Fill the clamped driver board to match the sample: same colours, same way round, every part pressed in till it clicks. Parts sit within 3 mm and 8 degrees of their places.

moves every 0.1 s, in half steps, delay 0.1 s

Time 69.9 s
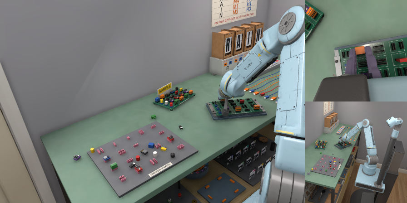C529 R568637497496570571600500506017e596542410

R500486500
R500480500
R500486500
hold
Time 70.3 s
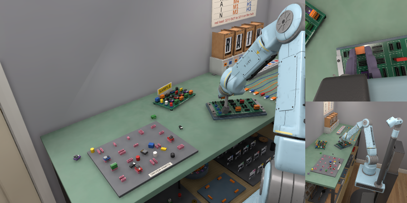C529 R568634497496571571600501506017e594540409

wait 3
R500502498
R499506494
R499510496
R500512500
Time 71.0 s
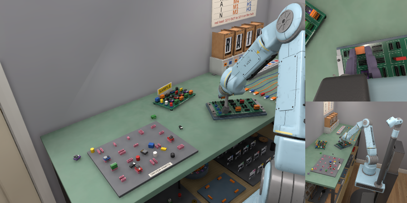C529 R568635496496571570600501505017e594540408

R500514500
R500512498
R500512500
R500516500
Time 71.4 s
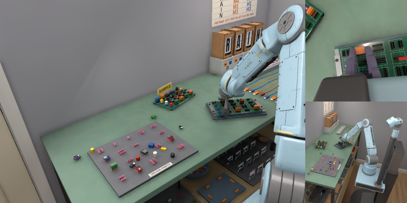C529 R568637496496571571600501505017e595542410

R500518502
R499520504
hold
hold
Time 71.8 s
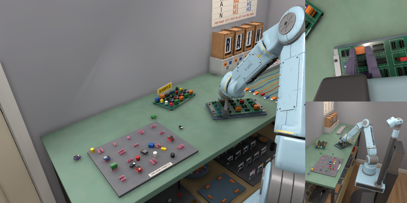C529 R568638496496570571600500505017e596543411

hold
R500506500
R498500498
R498498498
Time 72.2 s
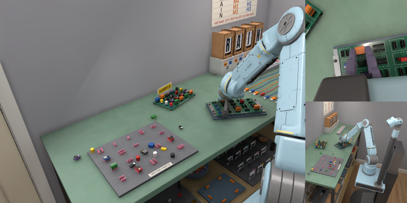C529 R568639497496570571600500505017e596543411

hold
hold
R500498498500500500510
R500498498500500500505
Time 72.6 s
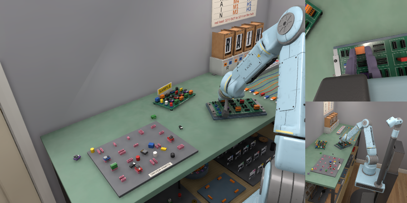C529 R568639497496571571600501506017e596542411

hold
hold
R498500500
hold
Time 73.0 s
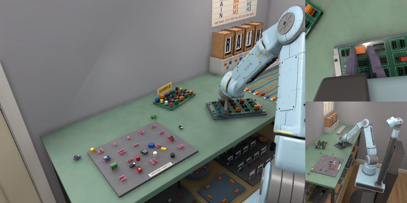C529 R568639496496571571600501506023e596542411

R498492500
R498478500
R486470498498498500504
R468468494494496499500
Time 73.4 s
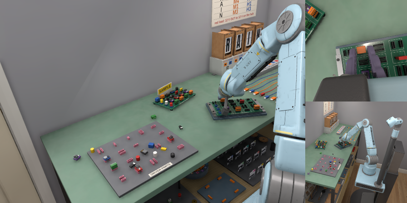C529 R568635496496571570600501506023e594541409

R455466490492496501500e431472474
R457472490492496501500e437478477
R469486493492496499500e450488485
R474494496494496499500e465494492
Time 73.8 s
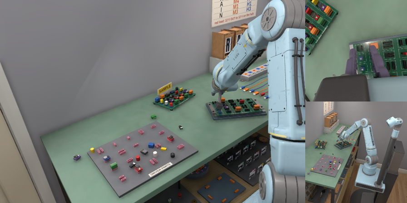C529 R559629494494575566600501509027e581535404

R478496496494496499500
R478498496494496499500
R476500496492496499500
R476498496492496499500
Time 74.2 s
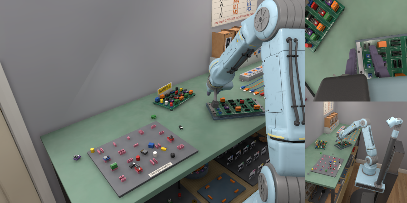C529 R554629493492578562599500512027e577534403

R478498496494496499500
R477498494494496499500
R479498494492496501500
R465500494488494500500
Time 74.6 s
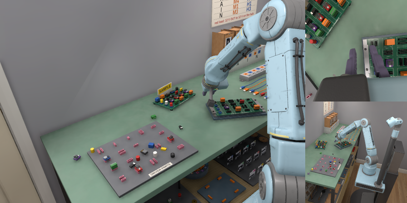C529 R549628492491580559599500514027e580535404

R427500487478488496500
R394500479471484493500
R382500475467482492500
R382500475467480490500
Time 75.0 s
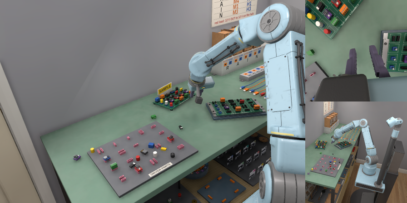C529 R531627488489590542597500524027e583540410

R384502478467480490500
R382506477468480488500e452568575
R384512476468480486500e445586582
R392520479470482487500e436596578
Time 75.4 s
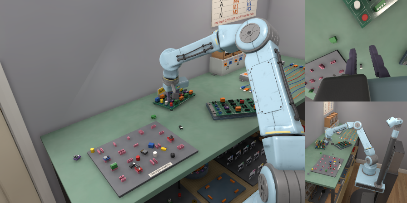C529 R506628483493598517592500538027e573551424

R404534481476486488500e428592563
R431542486485490491500e441576545
R461538491492494497500
R486528498
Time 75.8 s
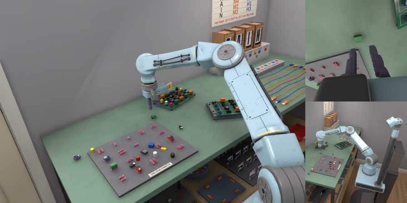C529 R488635479500600501588500548027e559570438

R498514500500500500500
hold
hold
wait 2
R500512502500502500500
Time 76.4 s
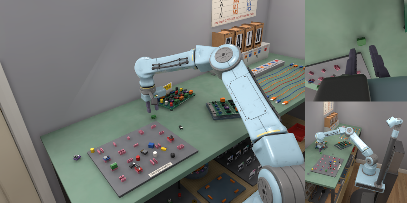C529 R487638479500600500588500548027e558573439

R502524502
R502530502
R502530502
R500526500
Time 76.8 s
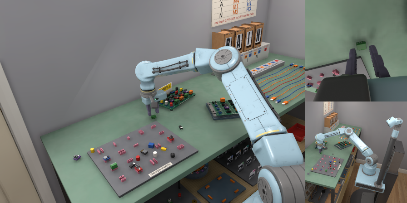C529 R487642479500600500588500547027e558575441

R500518500
R502510500
R504506503
hold
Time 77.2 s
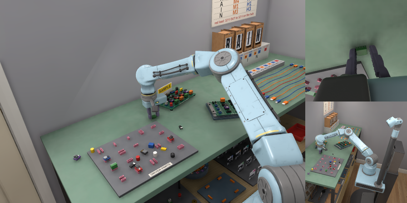C529 R487646479500600500588500547027e558577442

hold
R500500500500500500473
hold
hold
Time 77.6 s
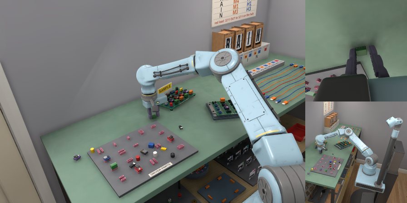C529 R488647479500600500588500547026e558577442

hold
hold
hold
hold
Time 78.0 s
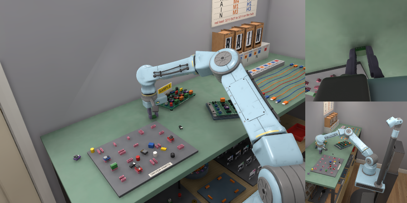C529 R488647479500600500588500547019e558577442

hold
R500488500
R502474498500504500500
R512466492500520500500
R523468484500540500500
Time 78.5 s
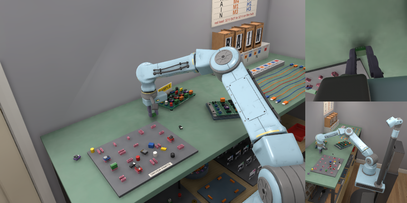C529 R488643479500600500590500544019e558575441

R532478479500554500500
R537488476500560500500e533468483
R539496474500564500500e535472486
R539500474500564500500
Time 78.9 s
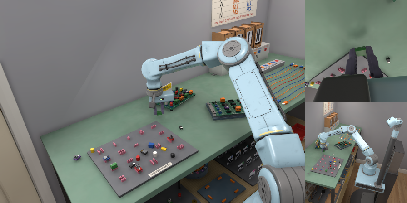C529 R495639474500600500600500504019e563567436

R537502474500562500500e524466478
R539508474500564500500e529476483
R534518478500558500500
R527528482500546500500
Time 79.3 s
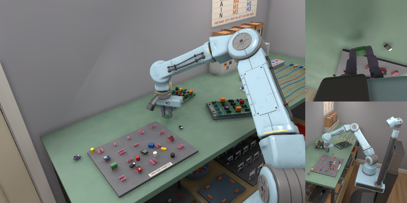C529 R504640469500600501590500457019e570560432

R514530490500526500500
R505528497498510500500
R500520500
R500512500
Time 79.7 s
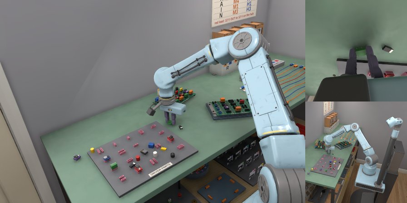C529 R506646467500600500582500442019e570559431

hold
hold
R500506500502500500510
R500506500502500500505
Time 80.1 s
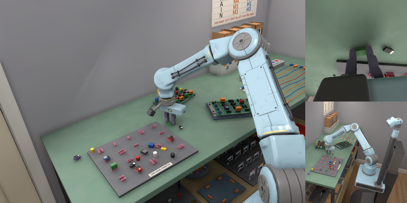C529 R506647467500600500582500442020e570559432

hold
hold
R500498502
R498492502
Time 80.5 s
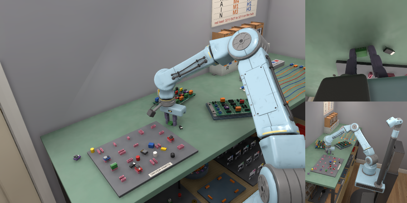C529 R506647467500600500582500442025e570559432

R498484502
R498474502
R500474500498512502500e511496498
R500480498495536505500e523508508
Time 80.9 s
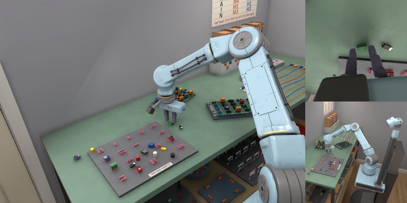C529 R506643467500600500581500441025e570558431

R500488500492554509500e527512509
R500492500492564511500e529512509
R500492498494568513500e535510506
R502494498496568513500e536506502
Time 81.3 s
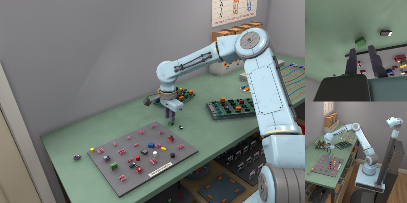C529 R506640467494600496555500417025e576560432

R501494496496568513500e531498495
R501494496498570514500e528492491
R501492496500570514500
R503494496502568514500
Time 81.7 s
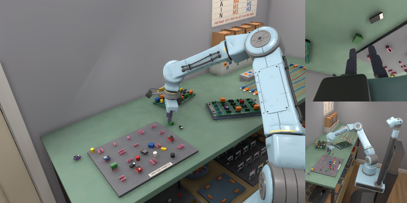C529 R506639466481598500499500400025e583560431

R503494494504568513500
R503494494506570513500e482448454
R501494492508568514500
R503496492508568512500
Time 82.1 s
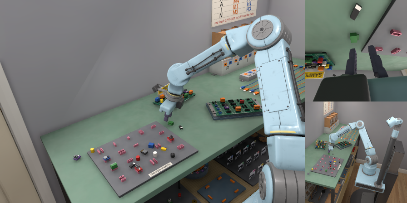C529 R506638466476596513454500411025e581549423

R501498492510568510500
R501498492513568508500
R503496492513568506500
R501496492511564506500
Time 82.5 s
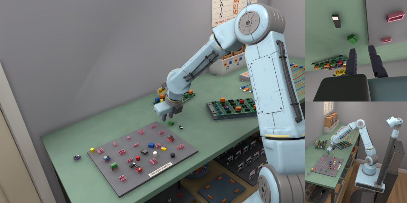C529 R507637464482592533412500452025e567538409

R501498494511560504500
R503498494514560502500
R501498492514560500500
R501500492513564498500
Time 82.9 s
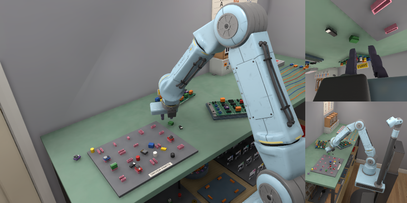C529 R508637462498589546400500496025e551534398

R501502494513568496503
R501502494513564496500
R501502492511556494500
R501504492507542495500
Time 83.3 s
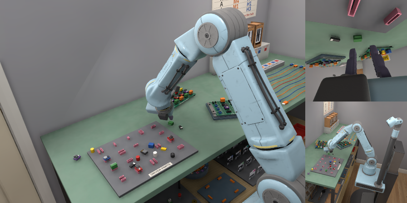C529 R508637461523584549410499543028e539536394

R501506494505524497500
R502504498503512496500
hold
hold
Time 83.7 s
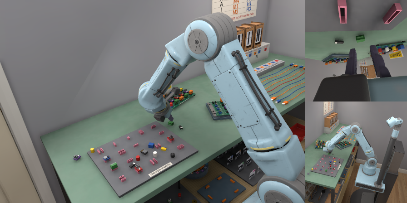C529 R508638460533582547418500558028e533539394

hold
hold
R503514505
R508526512
R510530514
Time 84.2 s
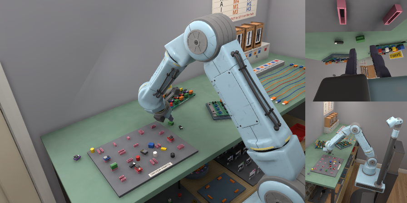C529 R508639460533582547418500557028e532540395

R510526514
R508522512
R507514509
R503508505
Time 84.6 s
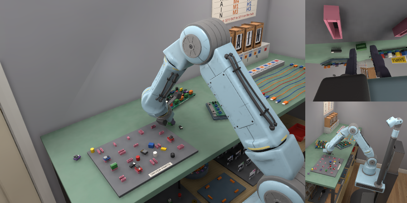C529 R510645463533582547418500557028e530543398

R499506504
R497502504
hold
hold
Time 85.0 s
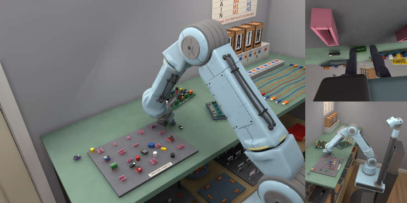C529 R511647464533582547418500557028e530543399

R500500500500500500472
hold
hold
hold
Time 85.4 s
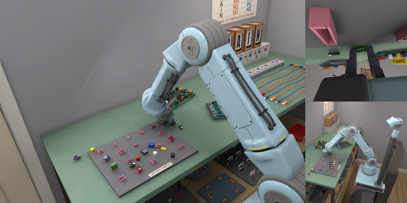C529 R511647464533582547418500557020e530543399

hold
hold
hold
hold
R500486500
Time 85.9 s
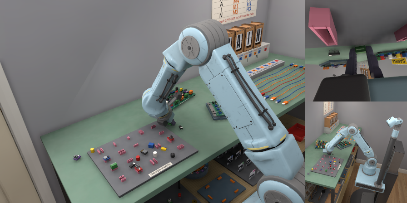C529 R511647464533582547418500557019e530543399

R504472501500496500500
R519468507500478502500e544474489
R534474516500456500500e561468490
R545484520500440500500
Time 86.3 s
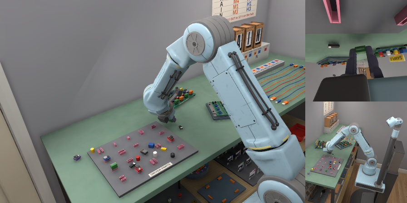C529 R512642465529582549414500551019e534540397

R547496520500434500500
R542506517500446500500
R529512511500462500500
R523512510500468500500
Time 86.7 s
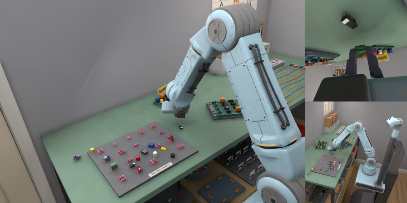C529 R521640469508582557401500514019e546535396

R519516507498474500500
R510524504
R502526500500496500500
R500518500
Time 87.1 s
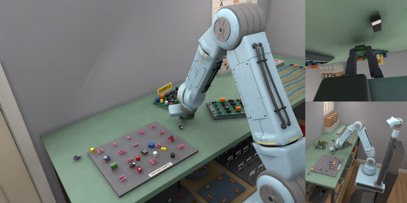C529 R525643471496582557400500492019e550535399

R500508500
R500506502
hold
hold
